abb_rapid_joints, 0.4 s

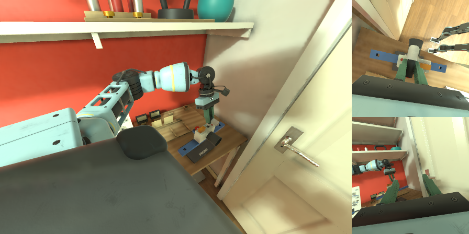R joints 86 70 -121 128 77 57 155, 386 -176 262, 63 69 36, 74 -67 -1, 62. L joints 106 56 -87 89 -72 83 121, 515 302 252, 0 -35 -94, -100 2 0, 19. Torso joints 484. Base. Head 51 39. Camera 111 67 618, 49 61 -63, 78 -63 0
T_ROB_R: MoveAbsJ [86.0,69.5,-121.0,128.4,77.1,57.2,155.4], vmax, fine, tool0;
T_ROB_R: g_MoveTo 62.1;
T_ROB_L: MoveAbsJ [106.1,56.5,-87.2,88.6,-72.3,82.6,120.6], vmax, fine, tool0;
T_ROB_L: g_MoveTo 19.1;
Set_torso [483.7];
Set_base [0.0,0.0,0.0];
Set_head [50.9,38.7];

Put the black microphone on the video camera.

T_ROB_L: MoveAbsJ [105.6,56.5,-87.6,89.5,-73.6,81.7,121.5], vmax, fine, tool0;
T_ROB_L: g_MoveTo 0.0;
Set_base [0.0,0.1,0.0];
